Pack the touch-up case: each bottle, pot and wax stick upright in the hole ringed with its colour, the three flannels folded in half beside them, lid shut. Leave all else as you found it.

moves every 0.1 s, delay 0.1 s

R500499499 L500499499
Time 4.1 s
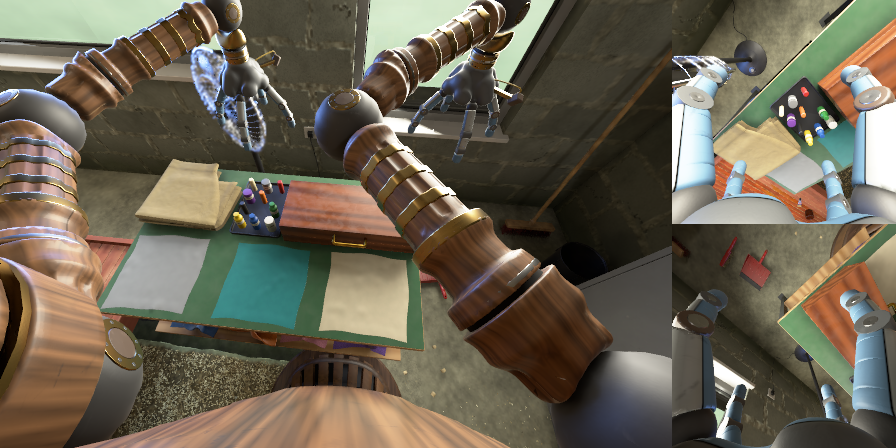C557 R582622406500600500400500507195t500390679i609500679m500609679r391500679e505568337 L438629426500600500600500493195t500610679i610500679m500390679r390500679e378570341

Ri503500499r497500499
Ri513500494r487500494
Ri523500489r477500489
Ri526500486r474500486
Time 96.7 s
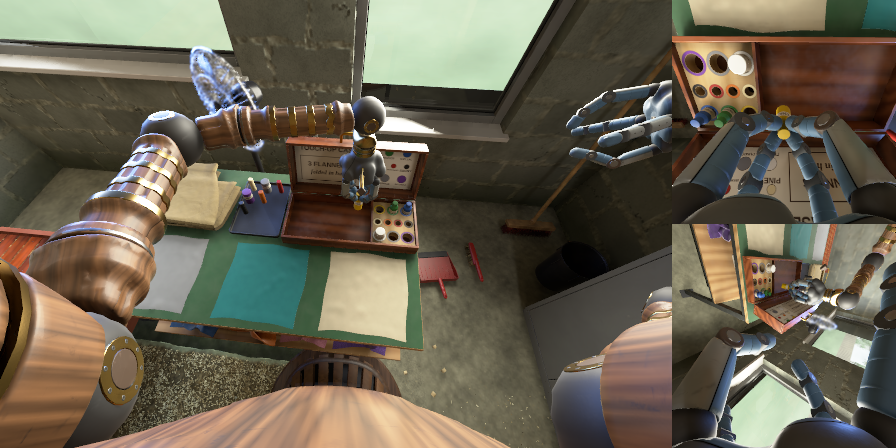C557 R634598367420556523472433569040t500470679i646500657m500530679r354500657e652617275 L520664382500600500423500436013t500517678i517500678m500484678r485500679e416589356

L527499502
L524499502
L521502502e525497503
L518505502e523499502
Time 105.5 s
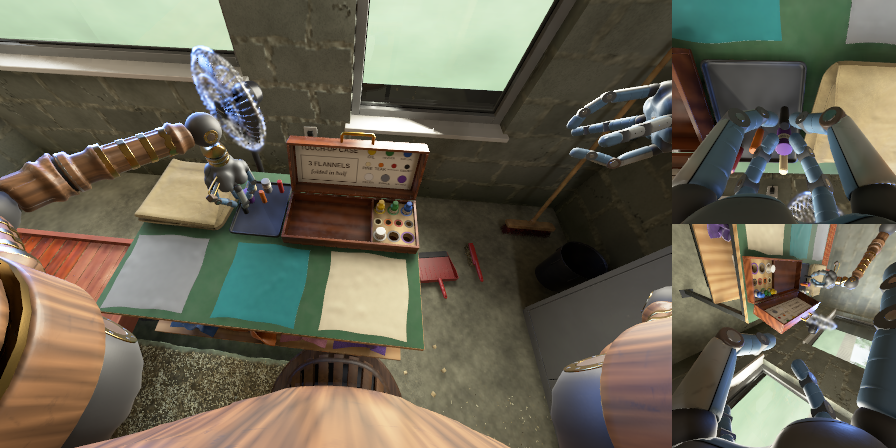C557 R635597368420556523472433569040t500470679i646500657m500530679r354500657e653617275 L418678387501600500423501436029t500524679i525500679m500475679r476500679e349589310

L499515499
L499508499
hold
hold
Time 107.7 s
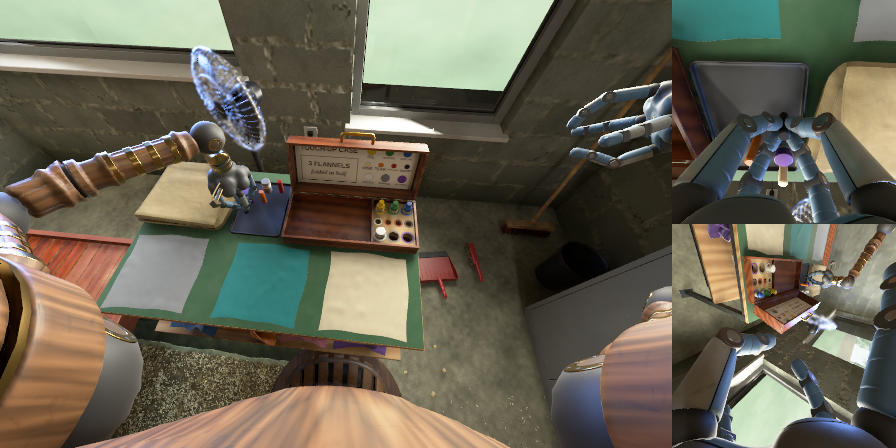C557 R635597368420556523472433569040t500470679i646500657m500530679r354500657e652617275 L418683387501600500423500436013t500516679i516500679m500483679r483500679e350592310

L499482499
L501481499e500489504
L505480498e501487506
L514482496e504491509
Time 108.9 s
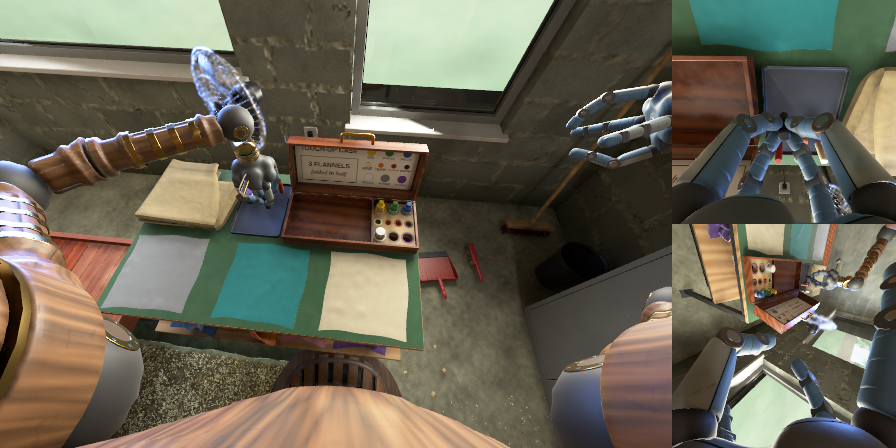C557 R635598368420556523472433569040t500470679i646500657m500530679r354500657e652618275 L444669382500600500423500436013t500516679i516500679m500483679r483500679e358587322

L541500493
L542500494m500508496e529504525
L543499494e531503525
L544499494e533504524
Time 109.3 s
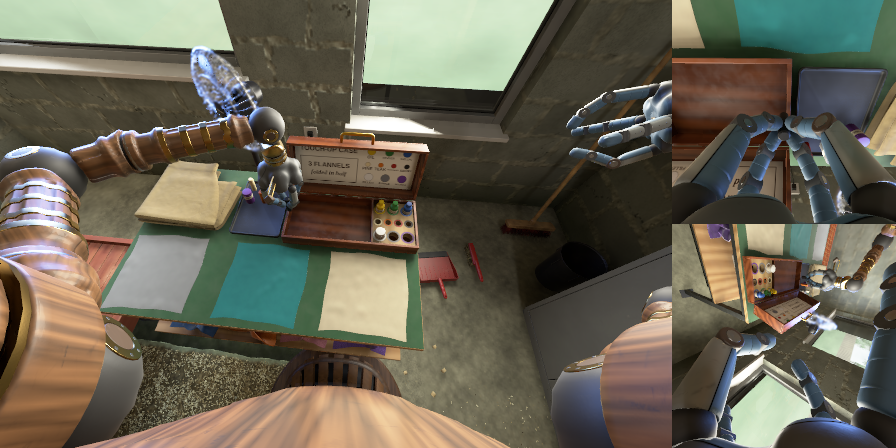C557 R634598368420556523472433569040t500470679i646500657m500530679r354500657e652617275 L462669379500600500423500436013t500516679i516500679m500483679r483500679e369589333

L544500494e535505523
L544500494e536505522
L545499494e538505521
L545498494e540504520
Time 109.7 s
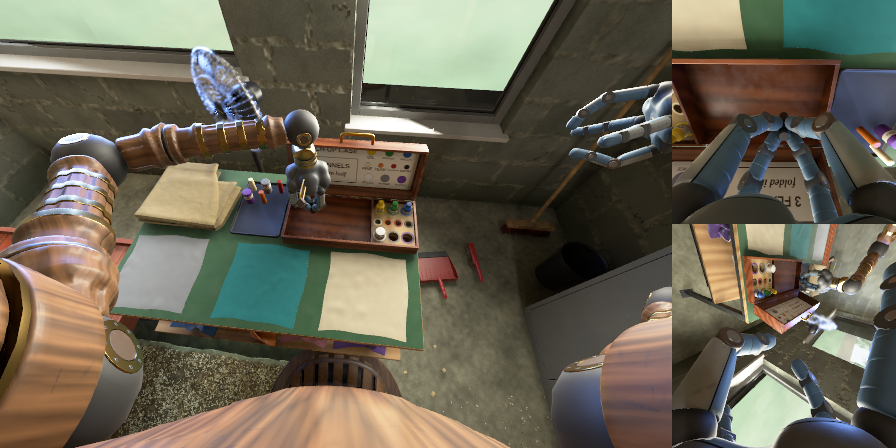C557 R634598367420556523472433569040t500470679i646500657m500530679r354500657e652618275 L482669377500600500423500436013t500516679i516500679m500483679r483500679e384591343

L544499495e539503518
L544499495e542503517
L543499495e542502515
L542499494e541501513
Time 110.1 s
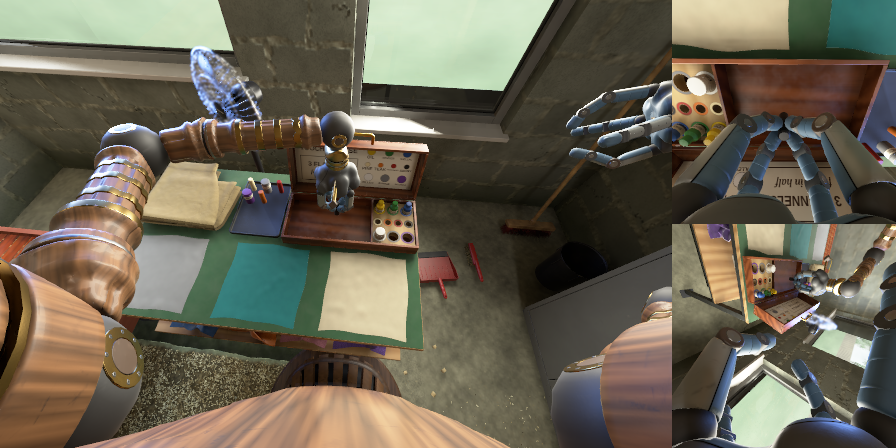C557 R634598367420556523472433569040t500470679i646500657m500530679r354500657e652617275 L503668375500600500423500436013t500516679i516500679m500483679r483500679e401592351

L541499494
L541499495
L540499495
L538499495e540499506
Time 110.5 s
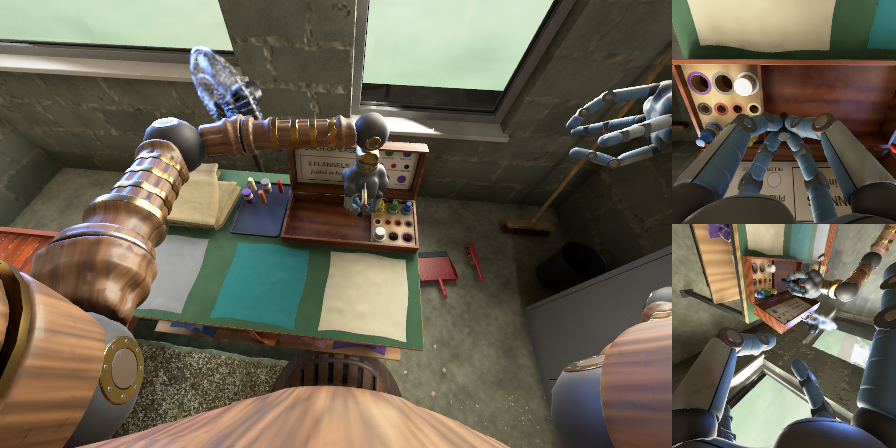C557 R634598367420556523472433569040t500470679i646500657m500530679r354500657e652617275 L522668373500600500423500436013t500516679i516500679m500483679r483500679e419593355

L536500496e539497505
L534499496
L533499496
L531499496
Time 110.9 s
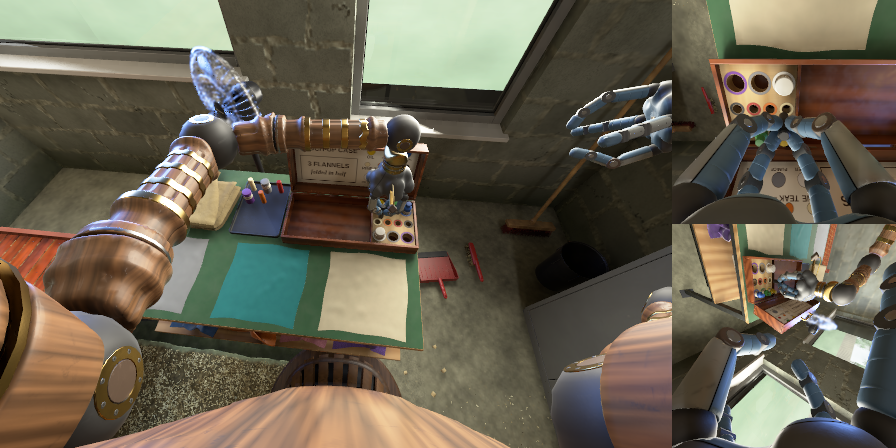C557 R634598367420556523472433569040t500470679i646500657m500530679r354500657e652618275 L539668371500600500423500436013t500516679i516500679m500483679r483500679e435592357

L528499496
L524499496e528497499
L522499497t500493496m500507497r510501495e526496499
L520502497
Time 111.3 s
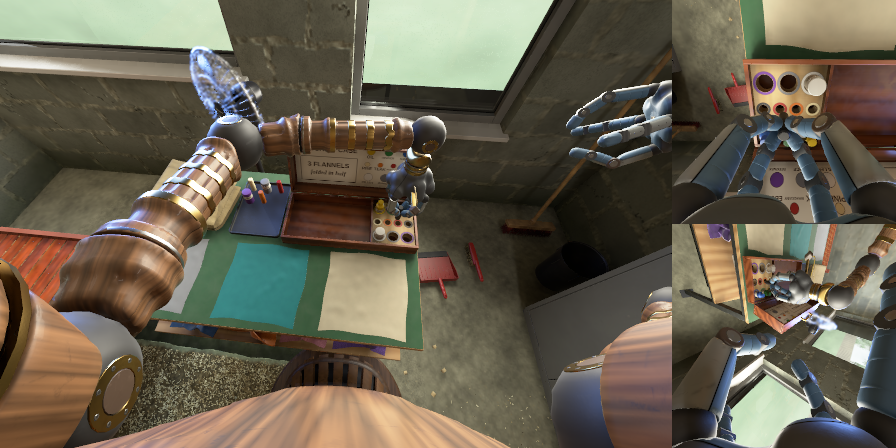C557 R634598367420556523472433569040t500470679i646500657m500530679r354500657e651618275 L552669370500600500423500436013t500516679i516500679m500483679r483500679e448592357

L517505497
L513504498
L509504498
L505502498
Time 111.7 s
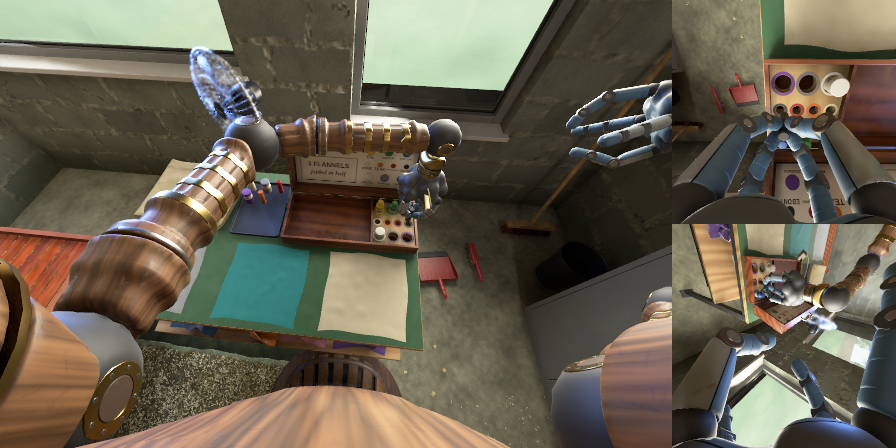C557 R634598367420556523472433569040t500470679i646500657m500530679r354500657e651617275 L560670369500600500423500436013t500516679i516499679m500483679r483500679e456593356

hold
hold
hold
hold
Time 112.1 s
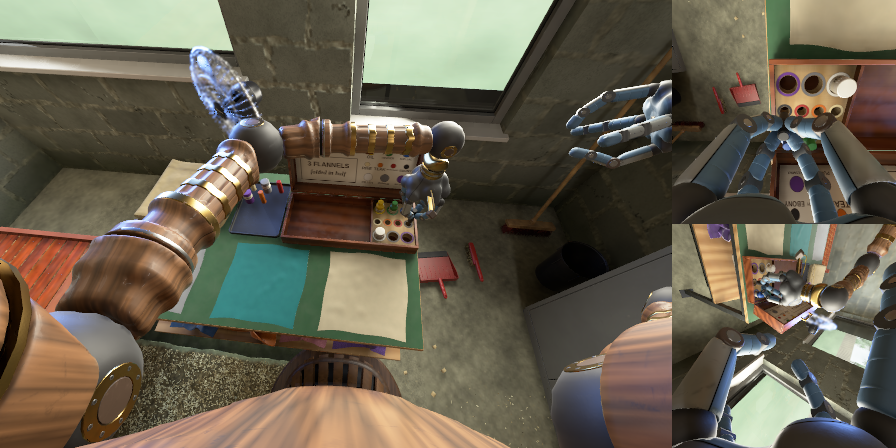C557 R634598367420556523472433569040t500470679i646500657m500530679r354500657e651618275 L562671369500600500423500436013t500516679i516499679m500483679r483500679e457593356

hold
L499501499
L498503499
L498504499
L499503499
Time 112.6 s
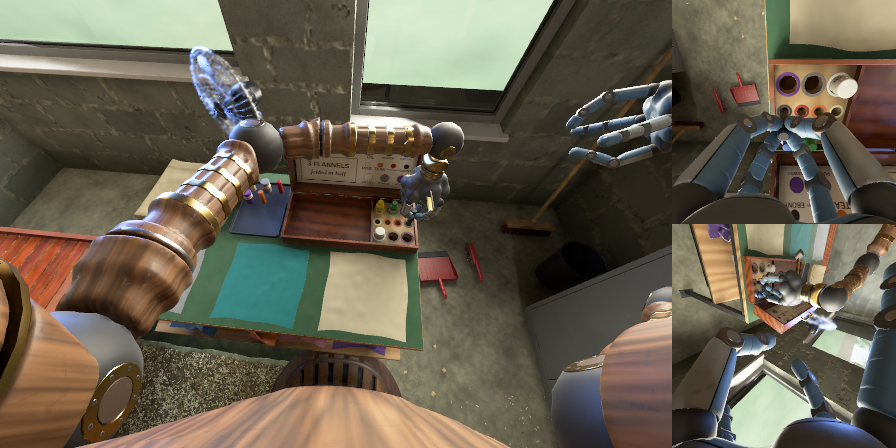C557 R634598367420556523472433569040t500470679i646500657m500530679r354500657e651618275 L561672369501600500423500436013t500516679i516499679m500483679r483500679e457594355

L499503499
L499504499i490502494m501508495r510501494
L499504499
L499504498
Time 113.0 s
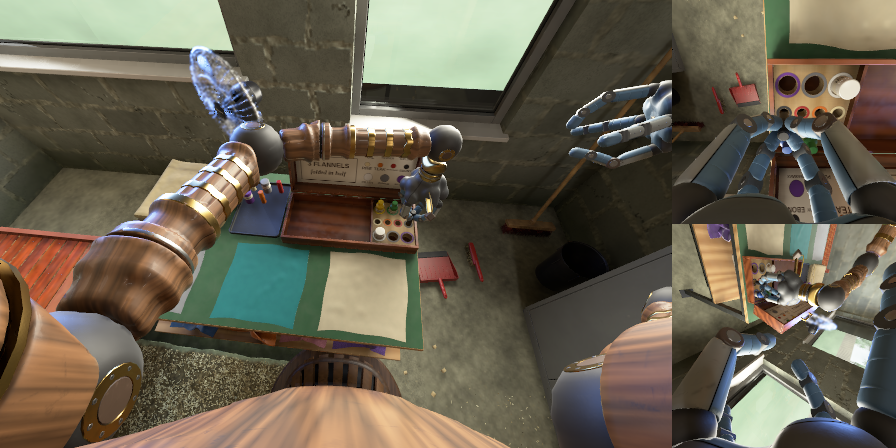C557 R634598367420556523472433569040t500470679i646500657m500530679r354500657e651618275 L561674369500600500423500436013t500516679i516499679m500483679r483500679e457595355

L499505498
L499505499
L499504499e504500499
L498504499e505498500
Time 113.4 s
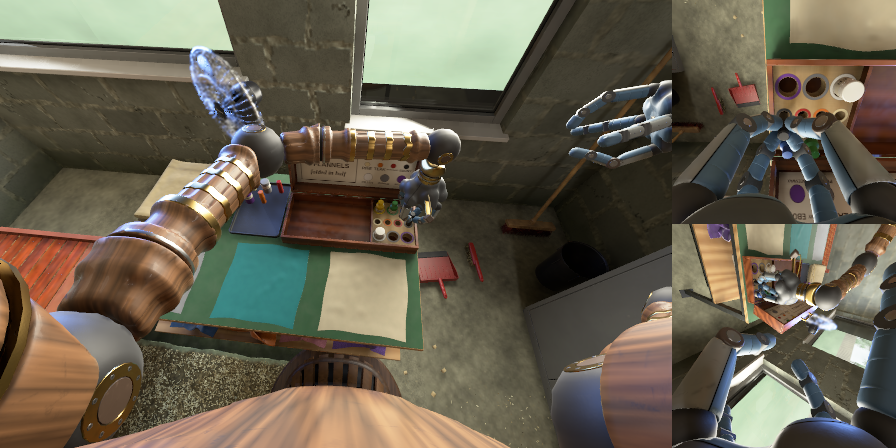C557 R634598367420556523472433569040t500470679i646500657m500530679r354500657e651618275 L561676369501600500423500436013t500516679i516500679m500483678r484500679e457596355

L498505499e505501499
L499505499i490501495m500507497
L499504499
L499504499
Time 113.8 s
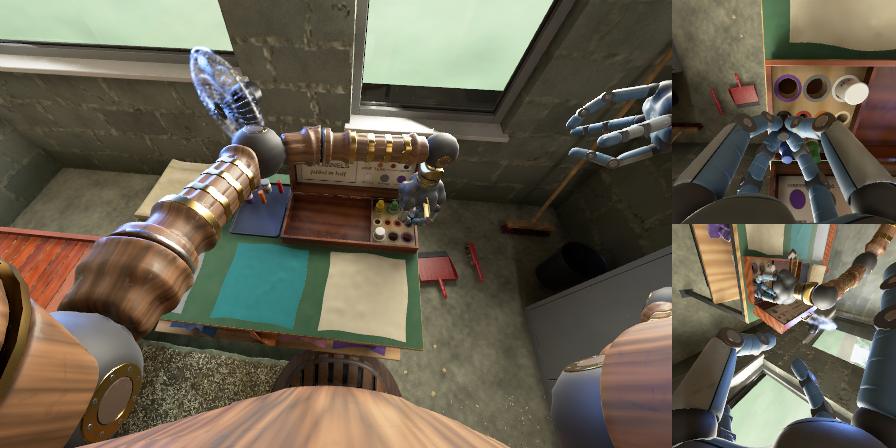C557 R634598367420556523472433569040t500470679i646500657m500530679r354500657e651618275 L561679369500600500423500436013t500516679i516500679m500483678r484500679e458596355

L499504499
L499504499
L499504500
L499505499
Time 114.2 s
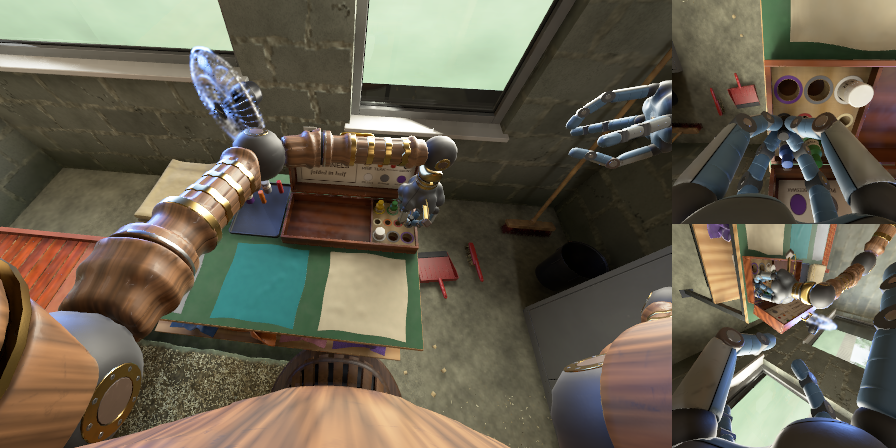C557 R634598367420556523472433569040t500470679i646500657m500530679r354500657e651618275 L561681369501600500423500436013t500516679i516500679m500483679r484500679e458598354

L499505499
L499504499
hold
hold
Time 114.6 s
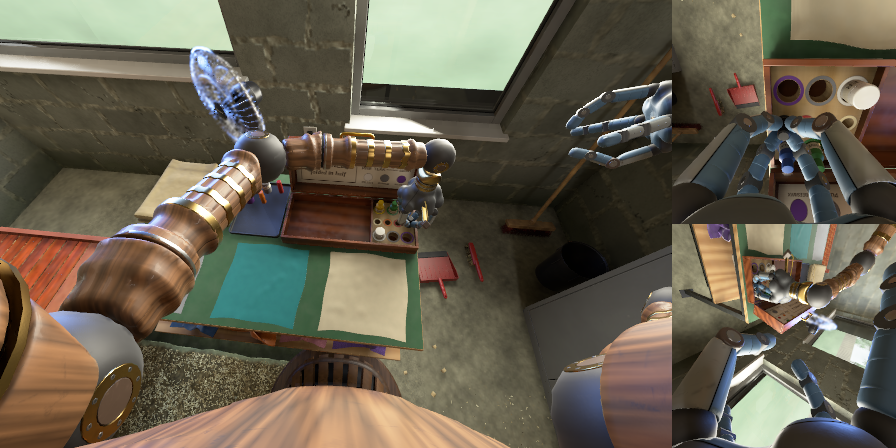C557 R634598367420556523472433569040t500470679i646500657m500530679r354500657e651618275 L561683369501600500423501436013t500516679i516500679m500483679r483500679e458599354

L499501498t500495497i492500496m500505497r507501496
Lt500498499i497500499m500502499r502500499
Lt500501500i501500500m500499500r499500500
Lt500501500i502500500m500499500r499500500
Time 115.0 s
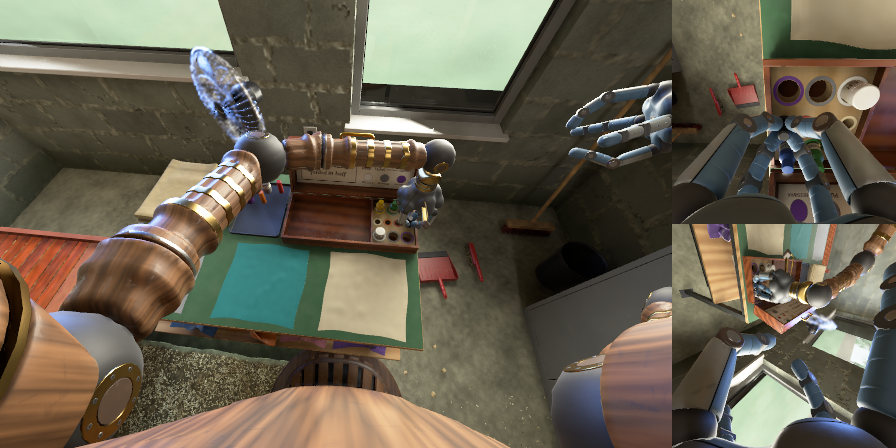C557 R634598367420556523472433569040t500470679i646500657m500530679r354500657e652618275 L561683369501600500423501436014t500516679i516500679m500483679r482500679e458599354

Lt500502500i503500500m501498500r499500500
Lt500502499i504500500m501497500r498500499
Lt500504500i506500501m501494501r496500500
Li506500501m501494501r496500500
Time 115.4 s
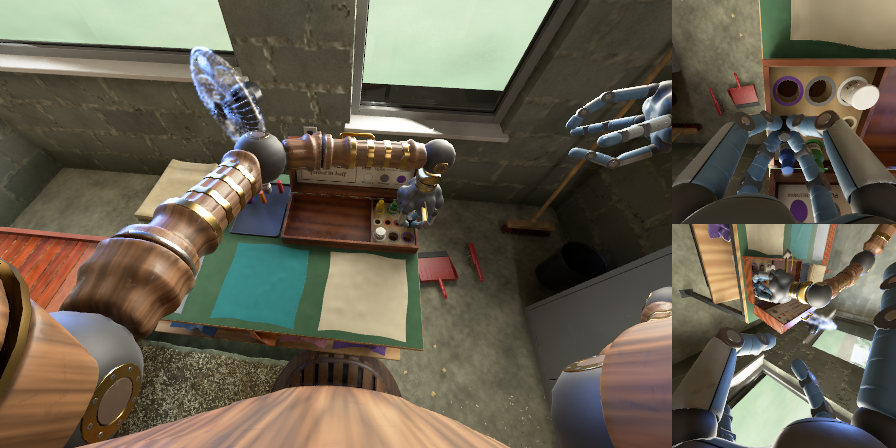C557 R634598367420556523472433569040t500470679i646500657m500530679r354500657e651618275 L561683369501600500423501436017t500519679i517500678m500482678r480500679e458599354

Li507500501m501493501r498500500
Li507499502m501493502
Lr501500500
hold
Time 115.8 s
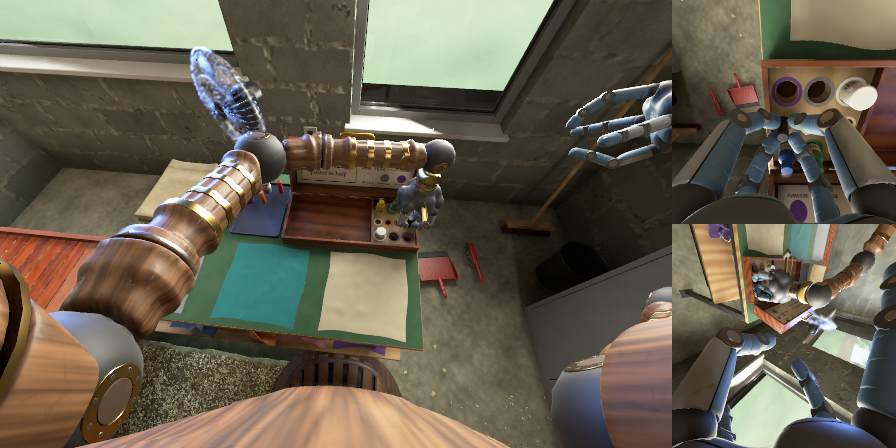C557 R634598367420556523472433569040t500470679i646500657m500530679r354500657e652618275 L561683369501600500423501436023t500522679i521500677m500479677r478500679e458599354

Li505499503m501494503
hold
Li505500503
hold
L499498499i505500503
L499492499m501495503
L499485499
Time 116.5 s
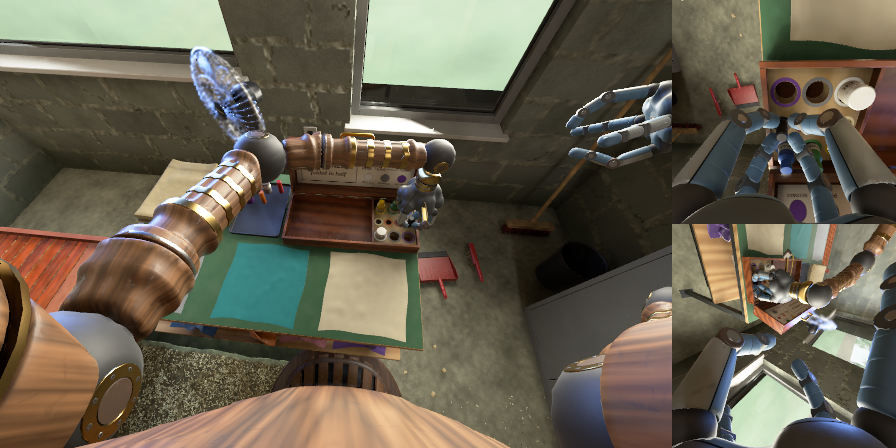C557 R634598367420556523472433569040t500470679i646500657m500530679r354500657e652618275 L561683369501600500423501436026t500522679i523500679m500476679r478500679e458599354

L498481499i500500499m500502500
L493479500i497500498m499505498e498488504
L485478500
L477481501i497500499
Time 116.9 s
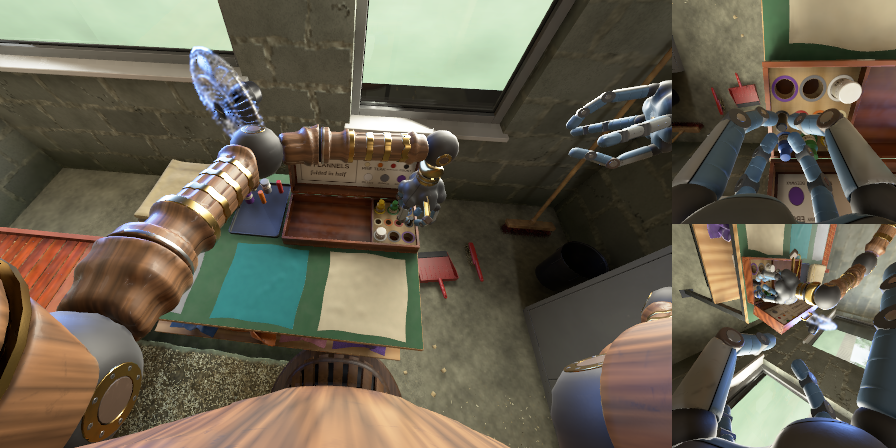C557 R634598367420556523472433569040t500470679i646500657m500530679r354500657e651618275 L560676369501600500423501436027t500522679i525500680m501475680r478500679e456595355

L473489501
L470495501t500501500i499500500r499500500
L467498501e474499502
L464499503e471498501
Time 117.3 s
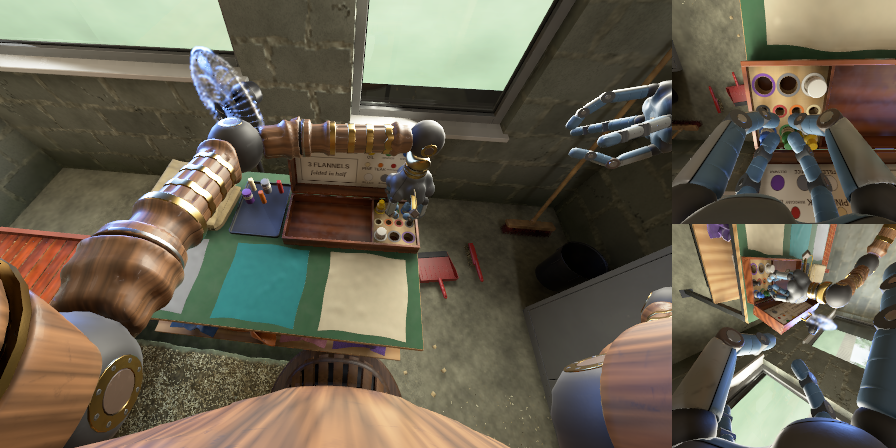C557 R634598367420556523472433569040t500470679i646500657m500530679r354500657e651618275 L549670370501600501423501436025t500522679i522500679m500477679r478500679e445594357

L461500504e468501499
L458500504i501500500m500499500r499500500e466500498
L455500504
L453499505
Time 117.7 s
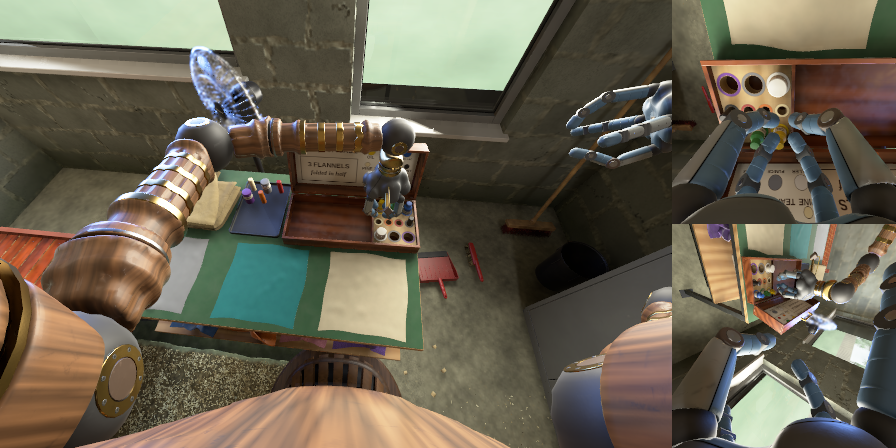C557 R634598367420556523472433569040t500470679i646500657m500530679r354500657e652618275 L533670372501600501423501436026t500523679i522500679m500477679r478500679e428594357

L451500506e460500492
L450500507t500501500i501500500r499500500e460497491
L448499507e460497489
L448500507e459498486
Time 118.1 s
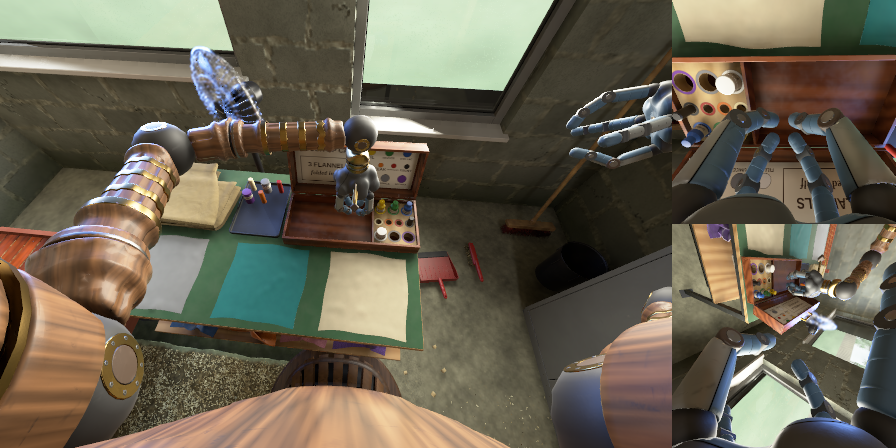C557 R634598367420556523472433569040t500470679i646500657m500530679r354500657e652618275 L511670375501600501423501436027t500523679i523500679m500476679r477500679e408593353

L448500507e462497485
L449500507t500501500i501500500m500499500r499500500e464496484
L450500508e466496483
L451500508e469496483
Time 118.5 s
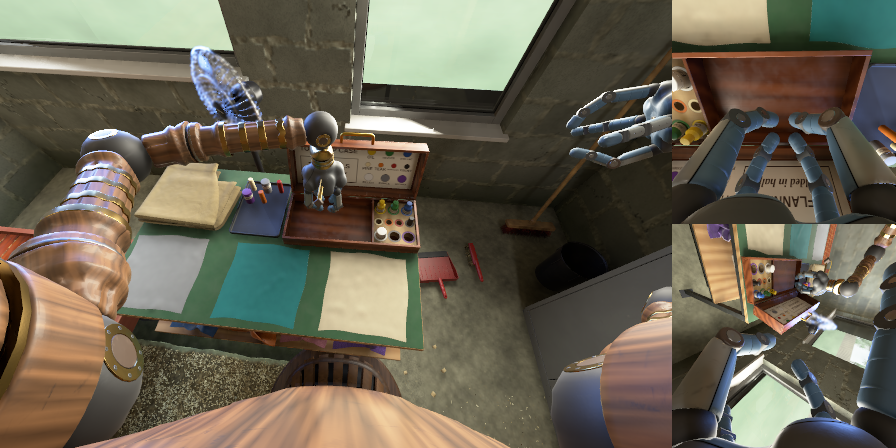C557 R634598367420556523472433569040t500470679i646500657m500530679r354500657e652618275 L489670379501600500423501436028t500524679i524500679m500476679r476500679e389592345

L452499509e470496482
L453499509e472495482
L454500510e475494483
L456500511
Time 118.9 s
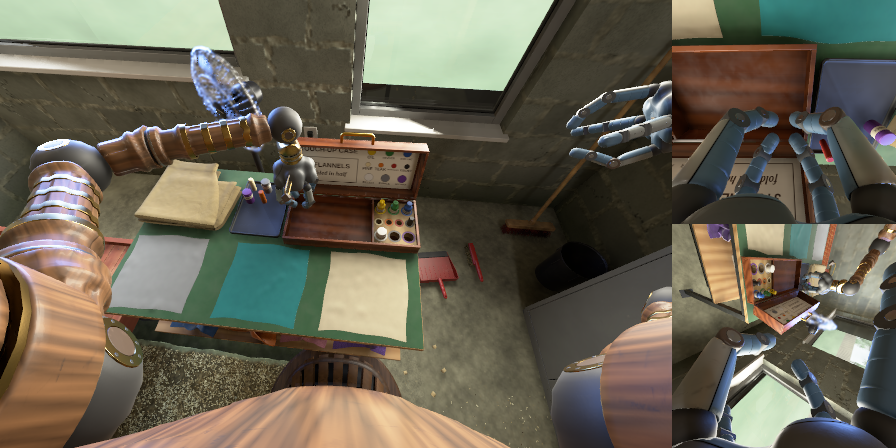C557 R634598367420556523472433569040t500470679i646500657m500530679r354500657e652618275 L468670383501600500423501436029t500525679i525500679m500476679r475500679e374590336

L458500511
L461500513
L463500516e489494491
L467500518e493493495
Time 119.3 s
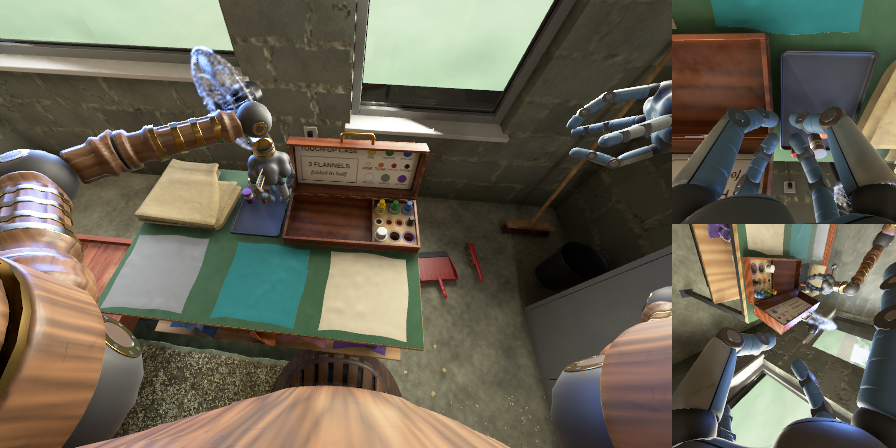C557 R634597368420556523472433569040t500470679i646500657m500530679r354500657e652617275 L449671389501600500423501436029t500525679i525500679m500476679r475500679e364589328

L470500518
L475506515
L479514512
L485519508
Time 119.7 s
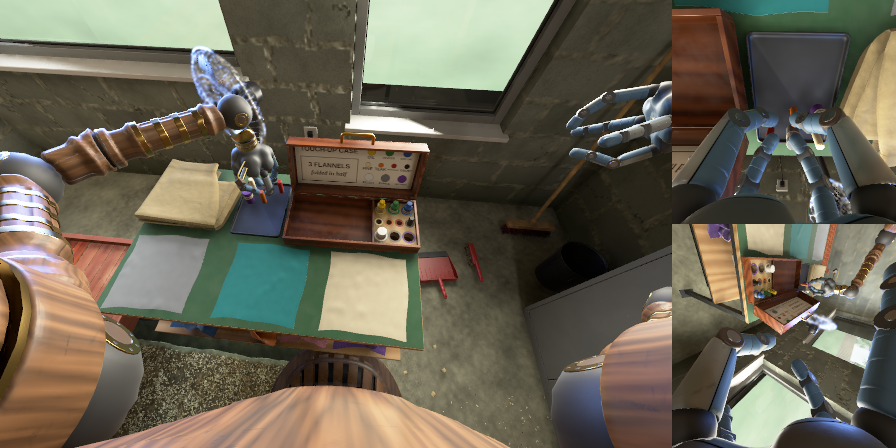C557 R635598368420556523472433569040t500470679i646500657m500530679r354500657e652618275 L436672397501600500423501436029t500525679i525500679m500476679r475500679e361588325

L492520503
L498518500e504507502
L500515499
L499510499
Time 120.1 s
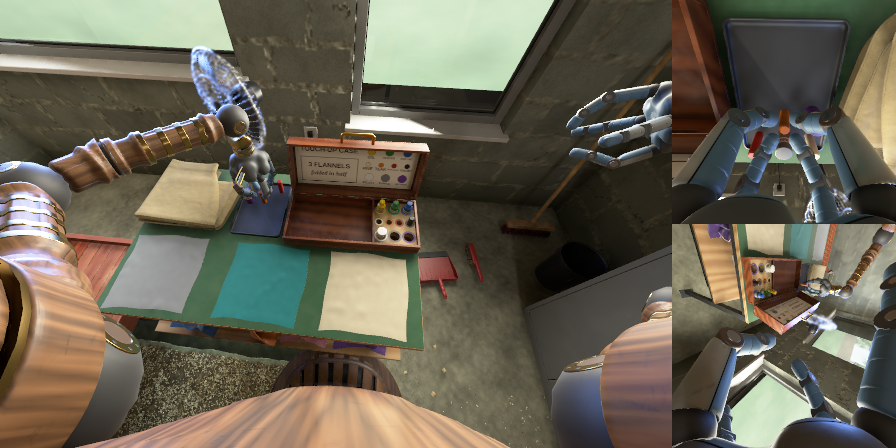C557 R635598367420556523472433569040t500470679i646500657m500530679r354500657e652617275 L433680399501600500423500436029t500525679i525500679m500476679r475500679e361592324

hold
L499500499
hold
hold
L499500499t500494500i494500500m500505500r505500500
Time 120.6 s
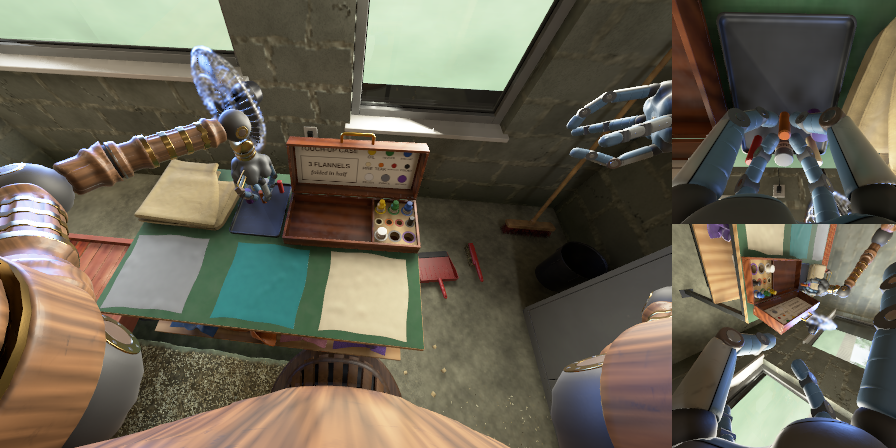C557 R635597367420556523472433569040t500470679i646500657m500530679r354500657e652617275 L433683399501600500423500436029t500525679i525500679m500476679r475500679e362593324

hold
Lt500494500i494500500m500505500r505500500
Lt500494499i493500499m500506499r505500499
Lt500494500i494500500m500506500r505500500
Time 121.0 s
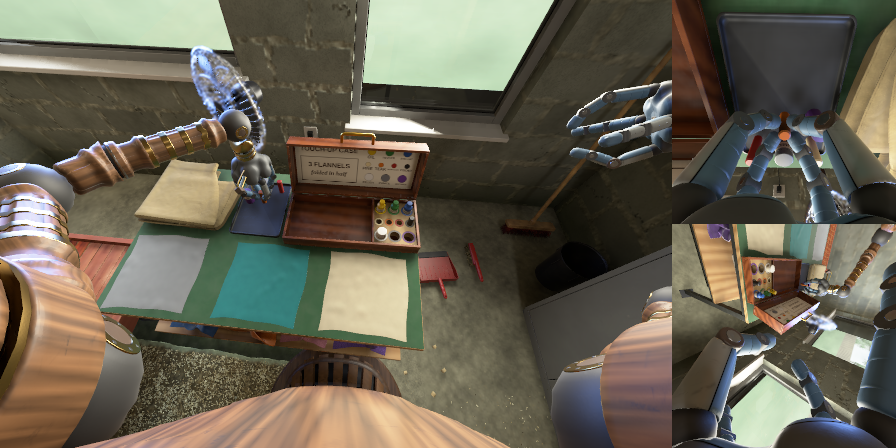C557 R635597367420556523472433569040t500470679i646500657m500530679r354500657e652617275 L433683399501600500423500436018t500518679i519500680m500480679r480500679e362593324

Lt500494500i494500500r505500500
Lt500498498i497500498m500503498r502500498
Lt500495496i492500495m500508495r507500496
Lt500493495i490501493m500510493r509500494
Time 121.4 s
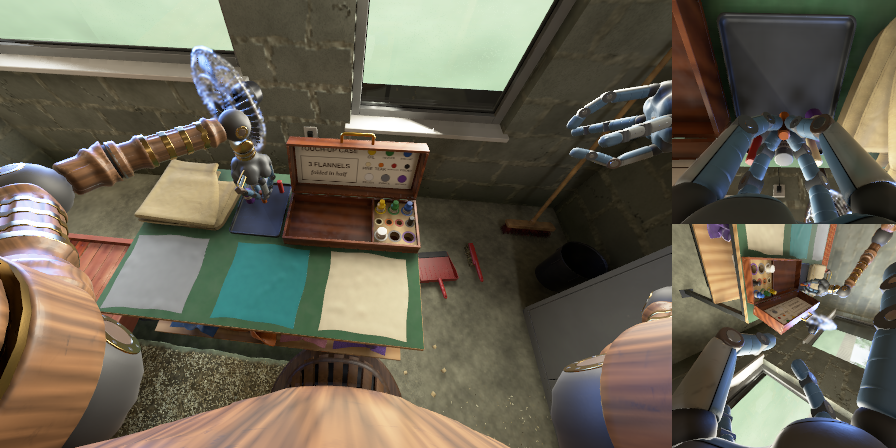C557 R635597368420556523472433569040t500470679i646500657m500530679r354500657e652617275 L433683399501600500423501436014t500516680i516499680m500482680r482500679e361593324

Lt500493496
Li492500495m500509495
hold
hold
hold
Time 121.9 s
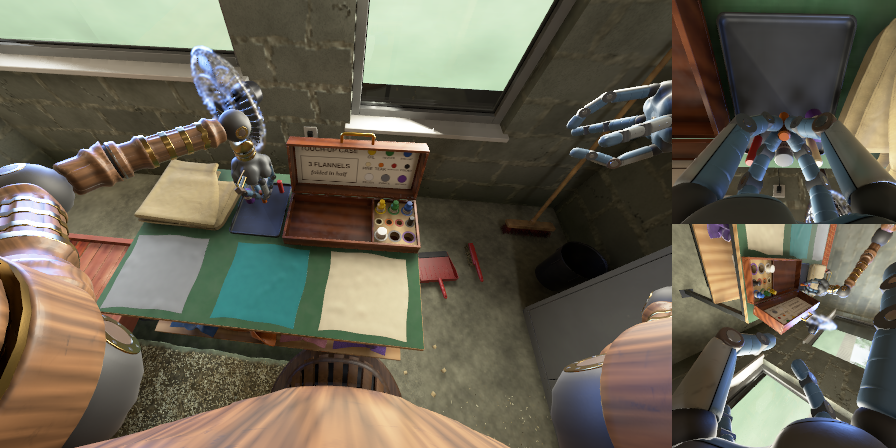C557 R635597367420556523472433569040t500470679i646500657m500530679r354500657e652617275 L433683399501600500423500436013t500515679i515500679m500483678r483500678e362593324

L499493499
L499487499
L499482499
L499480499
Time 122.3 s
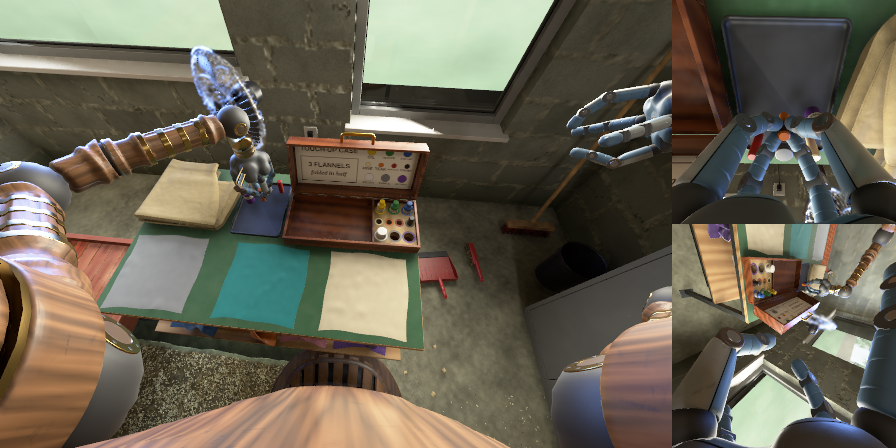C557 R635597367420556523472433569040t500470679i646500657m500530679r354500657e652617275 L433679399501600500423501436013t500515679i515500679m500483678r483500678e361592324

L503478497
L508478493e502487506
L516483489
L523489484
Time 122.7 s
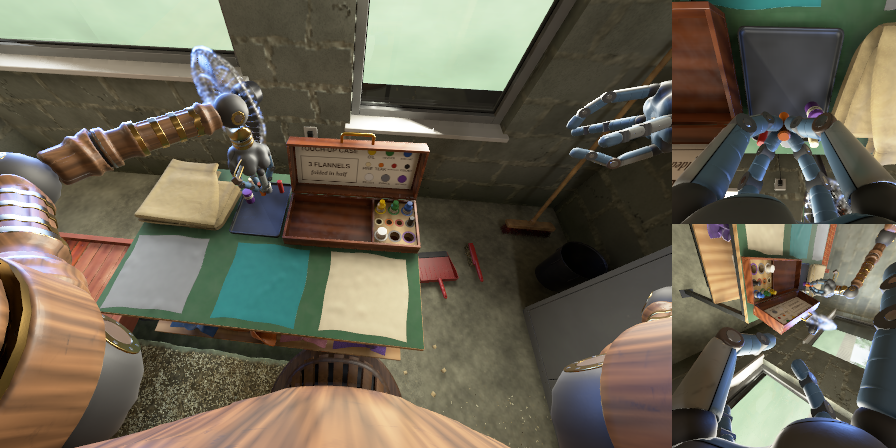C557 R635598368420556523472433569040t500470679i646500657m500530679r354500657e652618275 L435670397500600501423501436013t500515679i515500679m500483678r483500678e360587325

L528496480
L531499479e511503510
L535500479e515502514
L537499481e518503516
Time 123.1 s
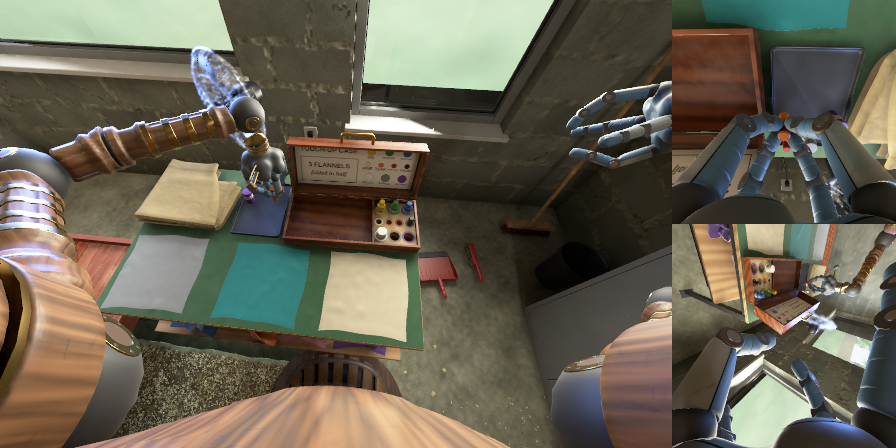C557 R635598368420556523472433569040t500470679i646500657m500530679r354500657e652618275 L449669389500600500423501436013t500515679i515499679m500483678r483500678e363587328

L539499484e522505518
L540500487e526505520
L542500487
L543499488
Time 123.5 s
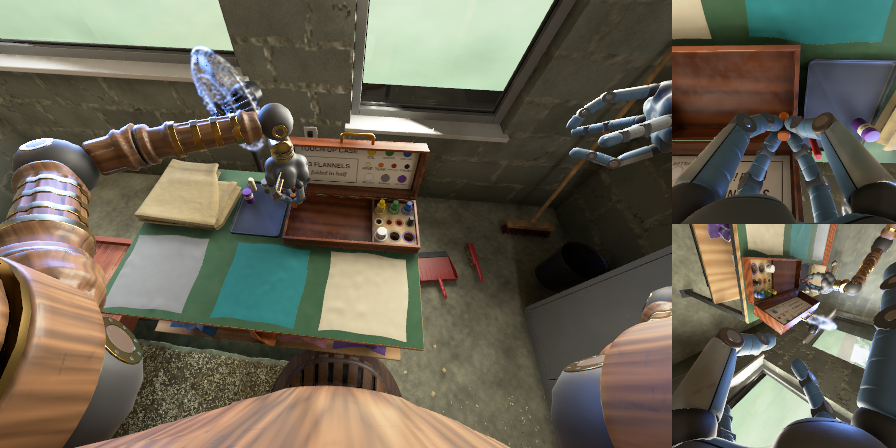C557 R634598368420556523472433569040t500470679i646500657m500530679r354500657e652617275 L467668382500600500423500436013t500515679i515499679m500483678r483500678e372588335

L544499489
L544499490e536503521
L545500490e538501521
L545499491e539503519
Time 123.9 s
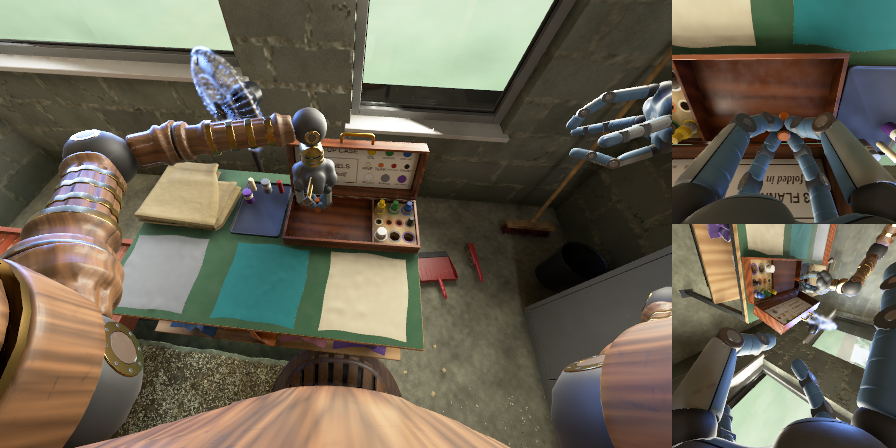C557 R634598367420556523472433569040t500470679i646500657m500530679r354500657e652618275 L487668378500600500423500436013t500515679i515499679m500483678r483500678e386591344

L544499492e540504517
L543499493e540503515
L542499494e540504513
L541499495e540502512
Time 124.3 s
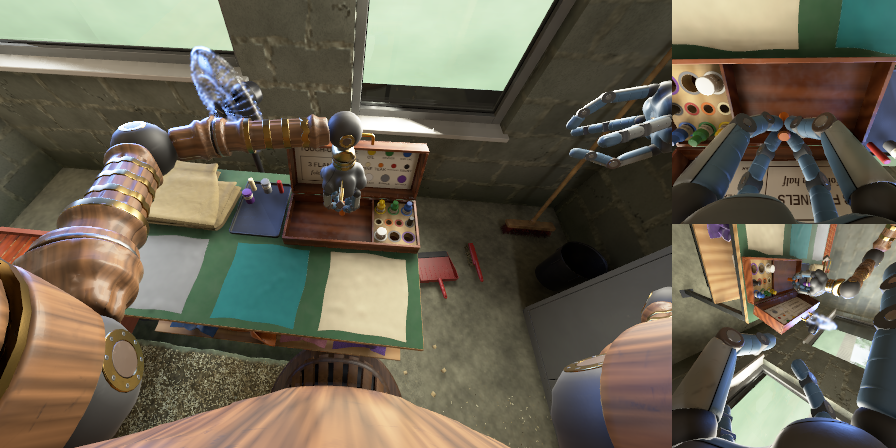C557 R634598367420556523472433569040t500470679i646500657m500530679r354500657e652618275 L507668375500600500423500436013t500515679i515499679m500483678r483500678e403592351

L539500495e539501510
L537499495e538501508
L535499495e536502506
L532499496e534501505
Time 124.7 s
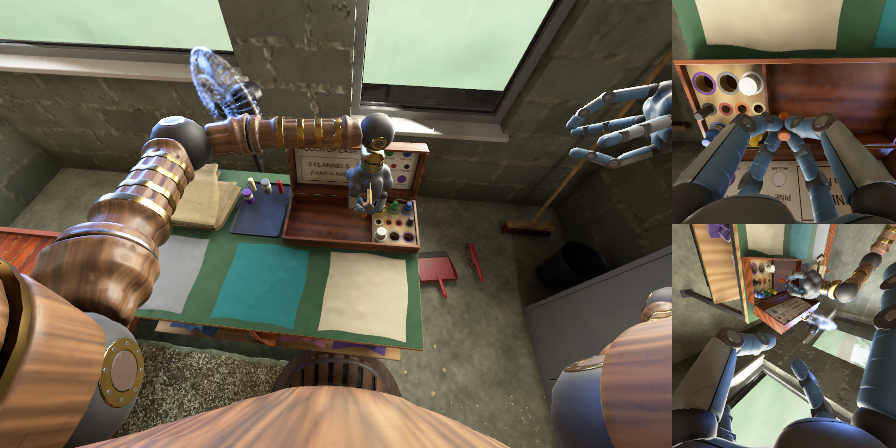C557 R634598367420556523472433569040t500470679i646500657m500530679r354500657e652618275 L525668373500600500423500436013t500515679i515499679m500483678r483500678e419592356

L529499496e532499504
L526499496
L522502497
L519505497
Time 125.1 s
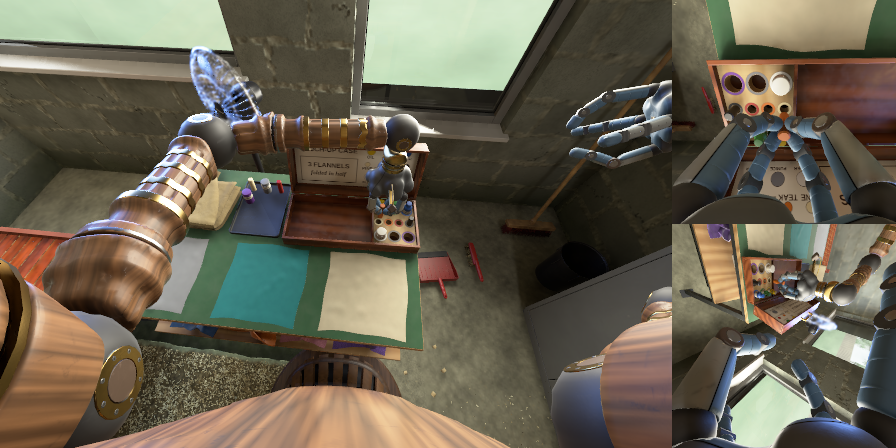C557 R634598367420556523472433569040t500470679i646500657m500530679r354500657e652618275 L538668372500600500423500436013t500515679i515499679m500483678r483500678e432592357

L515505497
L511504498
L505502499i492501497m501508496
hold
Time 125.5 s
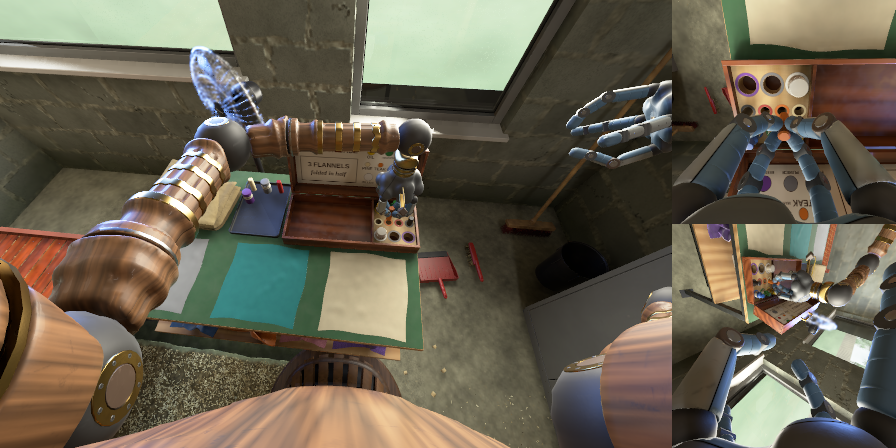C557 R634598367420556523472433569040t500470679i646500657m500530679r354500657e652618275 L544671371500600500423500436013t500515679i515499679m500483678r483500678e440594357

hold
hold
L499499499
L499500499
L500502499
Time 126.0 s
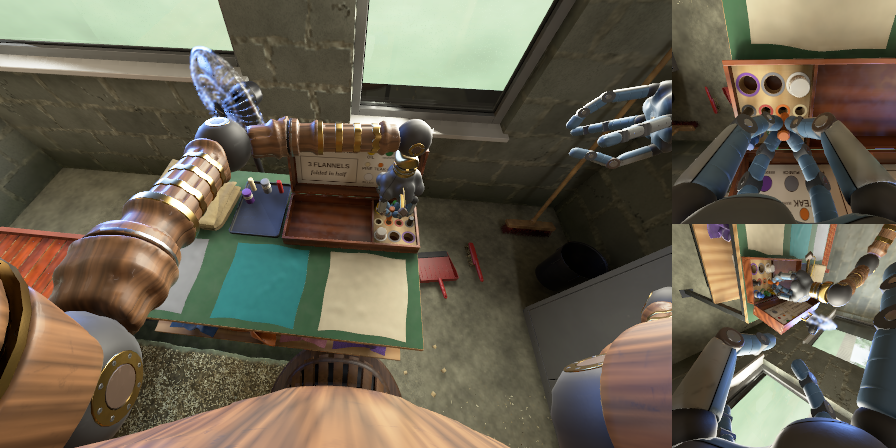C557 R634598367420556523472433569040t500470679i646500657m500530679r354500657e652618275 L544671371501600500423501436013t500515679i516500679m500483679r483500678e440594357

L500503499
L500504498
L500504498i492500495
L499504498
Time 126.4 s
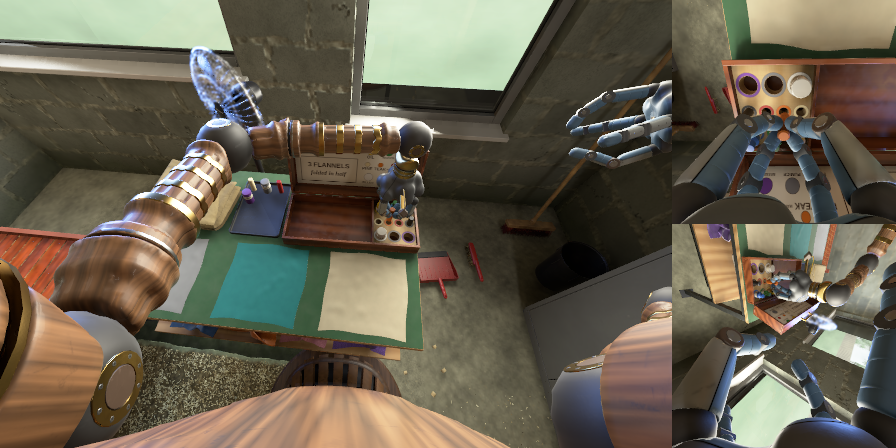C557 R634598367420556523472433569040t500470679i646500657m500530679r354500657e652618275 L545672371501600500423500436013t500515679i516500679m500483679r483500678e440595357

L499504498
L499504499
L499504499
L499504499e505500500
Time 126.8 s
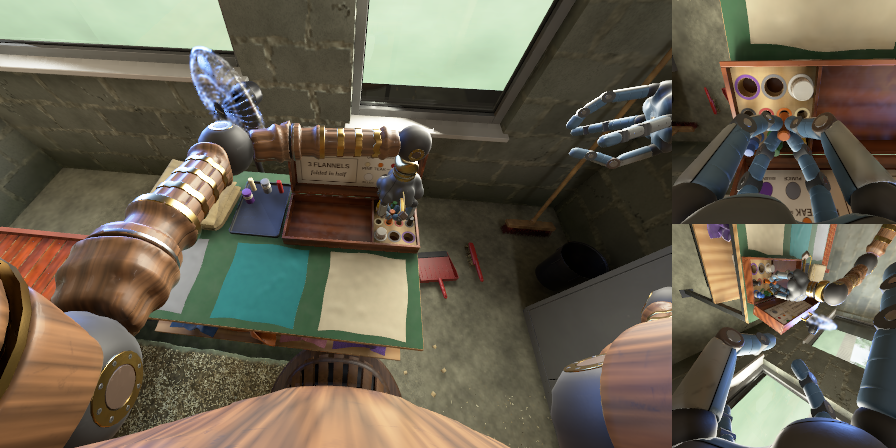C557 R634598367420556523472433569040t500470679i646500657m500530679r354500657e652618275 L545675371501600500423500436013t500515679i516500679m500483679r483500678e441596356

L499505499e505500500
L499505499e504500500
L499505499e504503499
L499504499
